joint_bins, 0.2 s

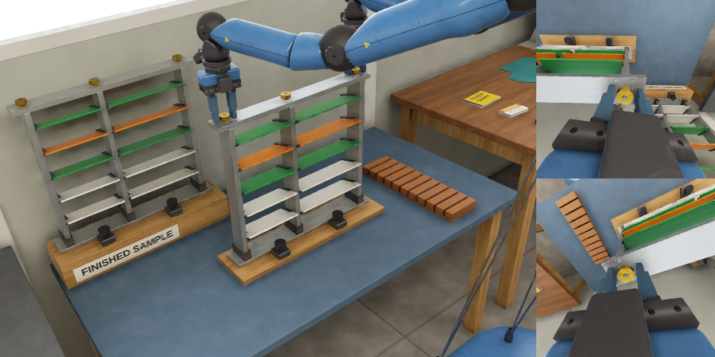R joints -26 55 50 0 -105 -141, 649 66 490, 0 0 -100, 21 98 0, 37. L joints 28 59 41 0 -101 142, 655 517 490, 0 -1 -100, 19 98 -1, 37. Torso joints 839. Base. Camera -467 1139 1074, 71 -47 -52, -59 -81 -7

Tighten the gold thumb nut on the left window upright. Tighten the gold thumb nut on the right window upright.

128 128 127 128 128 69 56 127 129 125 127 129 188 57 128 128 128 128
